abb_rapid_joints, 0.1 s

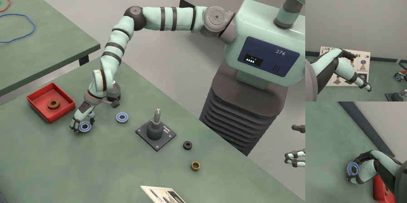R joints 65 81 -72 79 78 -51 66, 592 -496 14, 0 0 -100, 92 -39 0, 40, tips 13 14 105, 20 66 105, 5 66 105. L joints 70 53 -18 102 101 -76 91, 563 95 349, 0 -84 -55, -100 5 -8, 81, tips 13 10 103, 18 -89 104, 3 -89 105. Torso joints 223. Base. Camera 993 -79 806, -61 -25 -75, -46 88 8
T_ROB_R: MoveAbsJ [65.0,80.7,-71.7,79.4,78.1,-51.5,66.2], vmax, fine, tool0;
T_ROB_R: g_MoveTo 39.6;
T_ROB_R: Set_thumb [12.6,13.6,104.6];
T_ROB_R: Set_index [20.1,65.5,105.4];
T_ROB_R: Set_middle [5.5,66.1,105.4];
T_ROB_L: MoveAbsJ [69.9,52.6,-18.1,101.9,100.7,-76.4,90.5], vmax, fine, tool0;
T_ROB_L: g_MoveTo 80.6;
T_ROB_L: Set_thumb [12.7,10.3,103.3];
T_ROB_L: Set_index [17.8,-89.0,104.3];
T_ROB_L: Set_middle [3.4,-89.5,105.3];
Set_torso [222.5];
Set_base [0.0,0.0,0.0];

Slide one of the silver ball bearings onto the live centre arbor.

T_ROB_R: MoveAbsJ [65.8,82.5,-70.9,81.0,80.2,-52.0,63.9], vmax, fine, tool0;
T_ROB_R: g_MoveTo 25.0;
T_ROB_R: Set_thumb [13.9,37.9,98.5];
T_ROB_R: Set_index [18.7,52.5,103.4];
T_ROB_R: Set_middle [5.2,52.0,102.0];
T_ROB_L: MoveAbsJ [69.9,52.7,-18.0,102.0,100.7,-76.4,90.5], vmax, fine, tool0;
